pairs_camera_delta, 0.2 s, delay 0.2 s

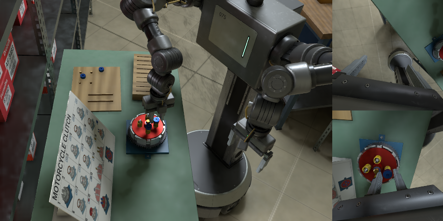R -37 31 1354, -9 66 74, 92 -23 32, 31. L 241 135 1066, -9 66 74, -62 -62 48, 110. Camera 1151, 9 -66 -74

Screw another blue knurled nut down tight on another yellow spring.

R: position x=+0 y=+0 z=+0 rotation rx=+5.3 ry=-37.5 rz=-41.9 grip=+1 | L: position x=+0 y=+0 z=+0
